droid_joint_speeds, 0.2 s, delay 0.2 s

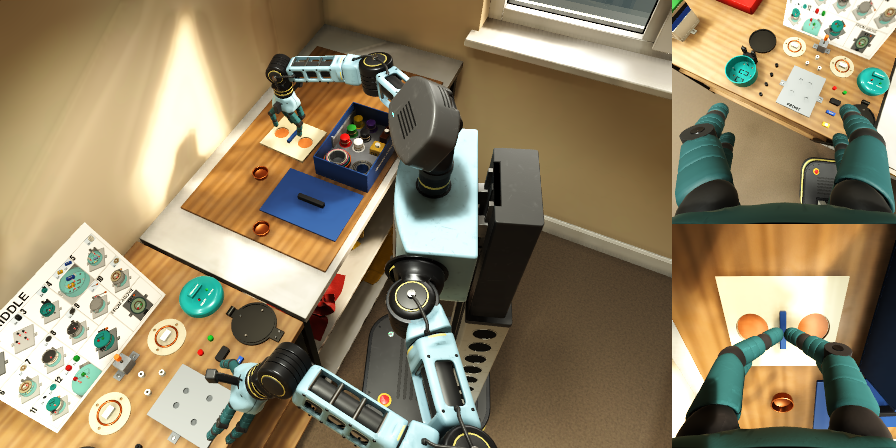R joints 66 63 -73 56 -97 81 16, 504 -533 82, -1 0 -100, -92 40 1, 0, tips 19 -8 131, 19 8 131, -19 46 131, -19 -46 131. L joints 84 115 -67 136 -94 66 -60, 403 417 312, 61 5 -79, 9 -100 0, 112, tips 19 66 131, 19 -66 131, -19 -66 131, -19 66 131. Torso joints 718. Base. Camera 82 680 1316, 14 -56 -82, -99 -15 -7

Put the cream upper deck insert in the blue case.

[0.00, 0.00, 0.00, 0.00, 0.00, 0.00, 0.00, 0.91, 0.000, -0.019, 0.002, 0.000, 0.000, 0.000, 0.000, -0.015, 0.000, 0.000, 0.015, 0.000, 0.00, 0.00, 0.00, 0.00, 0.00, 0.00, 0.00, 0.00, 0.000, 0.000, 0.000, 0.000, 0.000, 0.000, 0.000, 0.000, 0.000, 0.000, 0.000, 0.000, 0.000, 0.000, 0.000, 0.00]
